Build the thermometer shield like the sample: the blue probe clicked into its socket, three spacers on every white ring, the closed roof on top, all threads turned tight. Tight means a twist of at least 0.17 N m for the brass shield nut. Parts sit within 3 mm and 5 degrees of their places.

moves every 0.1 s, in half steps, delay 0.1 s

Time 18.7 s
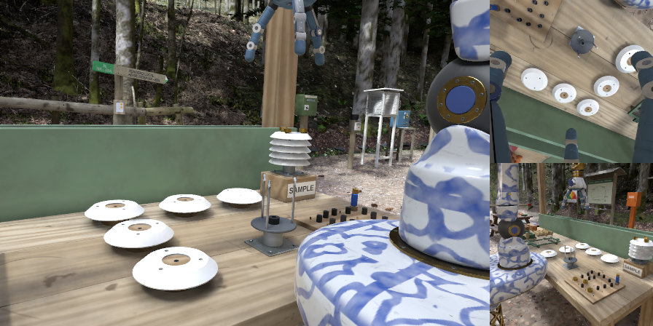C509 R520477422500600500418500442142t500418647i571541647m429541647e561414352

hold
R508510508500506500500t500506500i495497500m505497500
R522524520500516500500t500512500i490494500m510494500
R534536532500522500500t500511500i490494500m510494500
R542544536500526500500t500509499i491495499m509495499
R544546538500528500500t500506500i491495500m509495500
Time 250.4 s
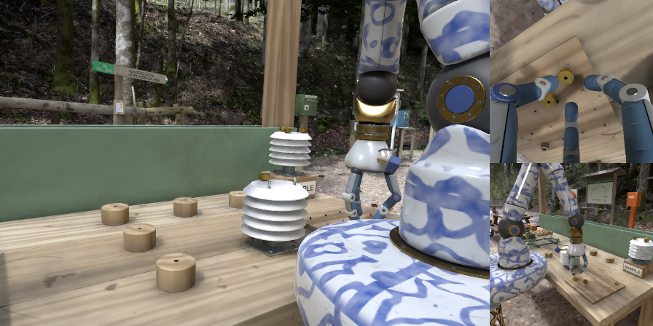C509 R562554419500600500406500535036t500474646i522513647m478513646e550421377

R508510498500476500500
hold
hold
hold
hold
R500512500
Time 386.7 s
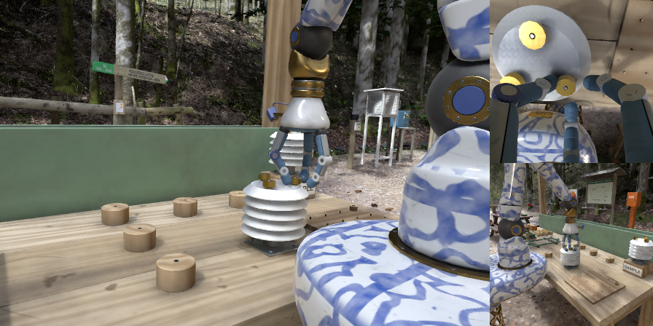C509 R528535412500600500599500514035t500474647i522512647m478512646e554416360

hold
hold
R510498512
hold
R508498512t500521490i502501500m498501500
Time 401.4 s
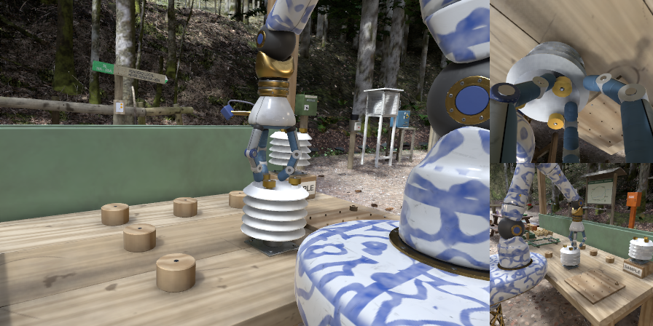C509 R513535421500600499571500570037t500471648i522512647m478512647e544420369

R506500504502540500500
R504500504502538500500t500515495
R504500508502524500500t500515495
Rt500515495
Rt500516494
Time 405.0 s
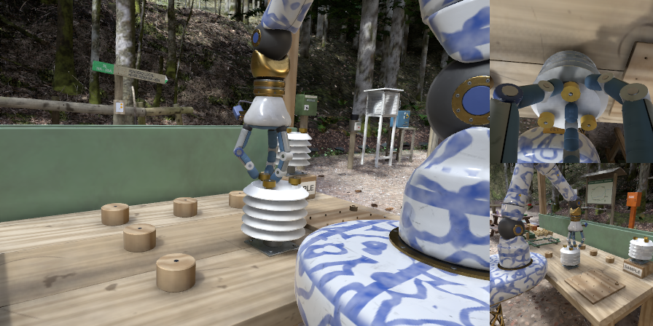C509 R511535420500600500598500518034t500480644i524513647m476514646e543420367

Rt500495502
R500488498500498500500t500490502i504503500m496503500
R500466498500494500500t500485501i509506500m491505500
R502442496500488500500
R506424492500480500500m494503500
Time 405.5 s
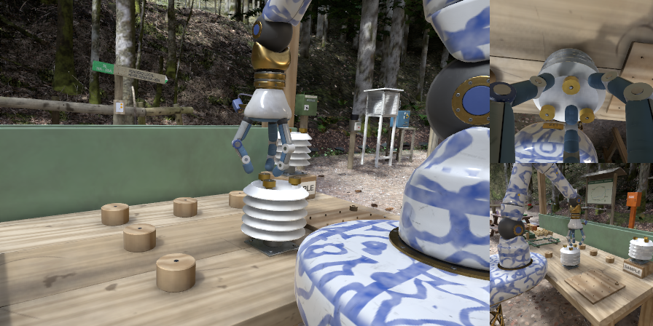C509 R511530419500600500598500521051t500466646i529517647m471517647e545419365

R510424486500474500500
R516436478500470500500
R520448474498468498500
R520456472498468498500
R518466476500472500500
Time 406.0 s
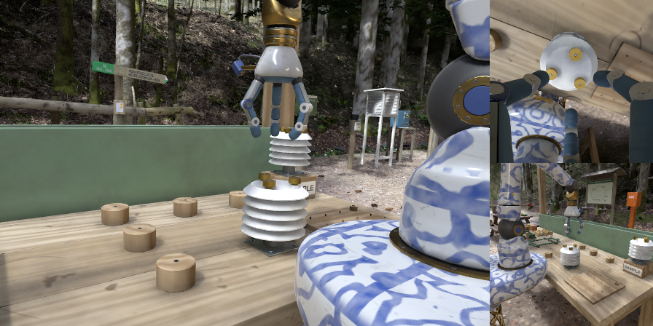C509 R515512414500600500589500546060t500462646i532519647m467519647e557415355

R514476480500480500500
R508484488498488498500
hold
hold
R500500500500500500500
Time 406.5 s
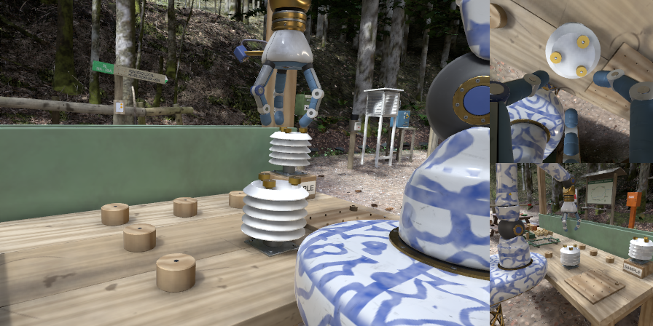C509 R517507410500600500582500558060t500462646i532519647m467519647e563414350

hold
hold
hold
hold
hold
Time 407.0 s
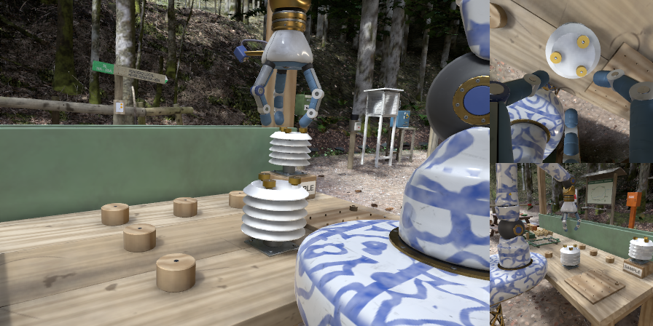C509 R517507410500600500582500558060t500462646i532519647m467519647e563414350

hold
hold
hold
hold
hold
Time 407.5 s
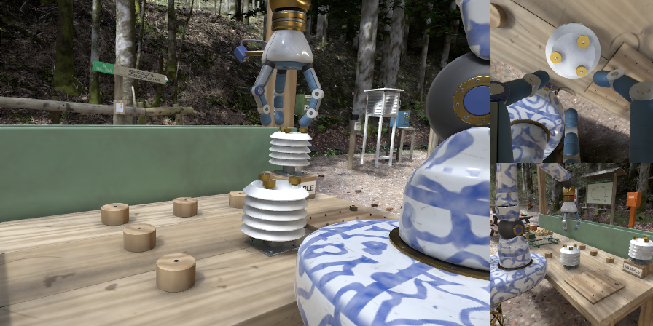C509 R517507410500600500582500558060t500462646i532519647m467519647e563414350

done
